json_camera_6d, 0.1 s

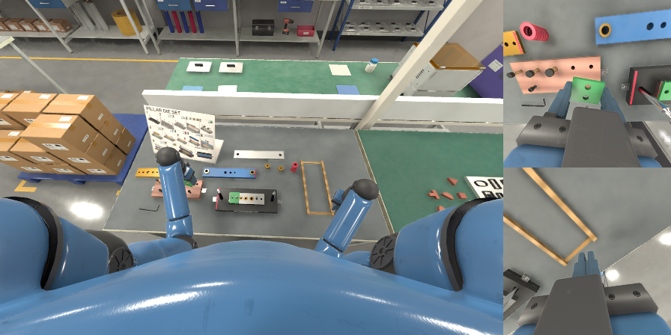R 382 184 760, 0 49 87, 82 50 -28, 5. L -302 61 798, -2 44 90, 96 27 -11, 55. Base. Head 0 60. Camera 848, 0 -50 -87
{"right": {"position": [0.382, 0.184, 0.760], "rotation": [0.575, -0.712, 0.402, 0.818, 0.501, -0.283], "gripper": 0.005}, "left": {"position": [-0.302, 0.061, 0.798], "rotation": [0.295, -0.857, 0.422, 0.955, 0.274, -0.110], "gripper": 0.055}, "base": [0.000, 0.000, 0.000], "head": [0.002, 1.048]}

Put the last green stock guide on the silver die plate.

{"right": {"position": [0.382, 0.184, 0.760], "rotation": [0.575, -0.712, 0.403, 0.818, 0.501, -0.283], "gripper": 0.007}, "left": {"position": [-0.244, 0.053, 0.798], "rotation": [0.482, -0.805, 0.346, 0.876, 0.447, -0.181], "gripper": 0.046}, "base": [0.000, 0.000, 0.000], "head": [0.002, 1.048]}
